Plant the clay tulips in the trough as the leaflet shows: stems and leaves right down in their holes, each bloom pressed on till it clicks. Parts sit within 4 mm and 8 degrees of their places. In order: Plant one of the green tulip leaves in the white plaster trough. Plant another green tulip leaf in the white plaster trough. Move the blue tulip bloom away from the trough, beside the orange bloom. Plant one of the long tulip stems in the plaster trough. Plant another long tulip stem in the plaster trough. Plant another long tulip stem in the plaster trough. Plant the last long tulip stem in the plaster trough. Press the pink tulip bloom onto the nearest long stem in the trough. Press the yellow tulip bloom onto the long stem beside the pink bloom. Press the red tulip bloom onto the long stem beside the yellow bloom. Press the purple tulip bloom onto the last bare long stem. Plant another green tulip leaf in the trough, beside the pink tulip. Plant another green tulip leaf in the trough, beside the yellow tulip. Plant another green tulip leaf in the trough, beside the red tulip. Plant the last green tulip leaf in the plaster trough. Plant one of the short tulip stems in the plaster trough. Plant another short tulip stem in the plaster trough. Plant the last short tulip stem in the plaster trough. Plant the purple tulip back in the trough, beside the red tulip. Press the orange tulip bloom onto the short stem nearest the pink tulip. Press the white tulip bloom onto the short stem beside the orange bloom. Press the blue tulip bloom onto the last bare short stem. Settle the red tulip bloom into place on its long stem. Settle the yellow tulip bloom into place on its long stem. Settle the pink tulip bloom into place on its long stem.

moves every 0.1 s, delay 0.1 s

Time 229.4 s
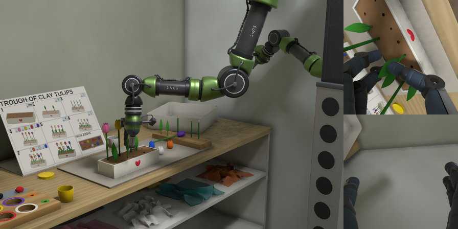C514 R590561803440512579492401509126t500425646i512574647m488574647e672568697 L464626643486589544517546413001t500490636i512463647m488480649e556564633

L500508501497500499500
L501510501
L501510500
L502509500
L501507500
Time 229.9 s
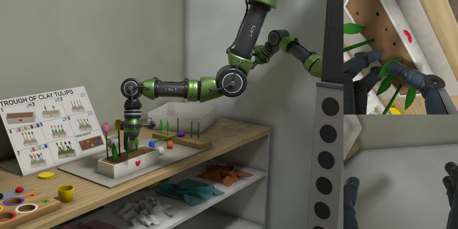C514 R590561803440512579492401509126t500425646i512574647m488574647e672568697 L464630644487590542517543412001t500490636i512463647m488480649e554564633

L501504500
hold
hold
Lt500506504i500499500m500493500
Lt500511507m500485500
Lt500517510
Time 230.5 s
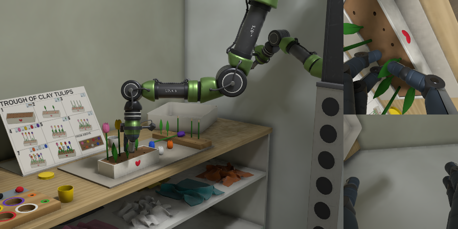C514 R590561803440512579492401509126t500425646i512574647m488574647e672568697 L464631644487590542517544412003t500491636i512463647m488479649e554564633

Lt500510506m500485499
Lt500501500m500496499
Lt500496497m500502498
Lt500495497
hold
